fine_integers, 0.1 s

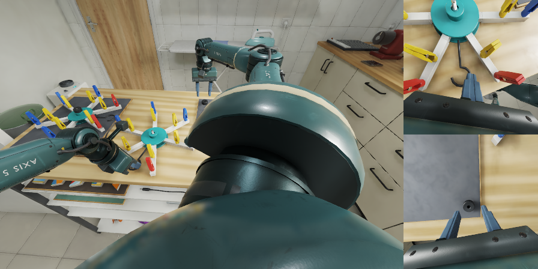R 348 -697 69, 1 0 -100, 86 50 1, 47. L 392 -243 21, -7 -39 -92, -98 19 -1, 0. Base. Head -65 45. Camera 64 -73 458, 30 -64 -70, -90 -43 0
34829,-69677,6914,15611,27214,115,4749,39232,-24327,2077,17857,-21675,3746,0,0,0,0,-11280,7814

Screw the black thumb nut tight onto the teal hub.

34675,-70832,4895,15829,26999,7,4749,39232,-24329,1673,17860,-21696,3712,0,-2,1,0,-11278,7814
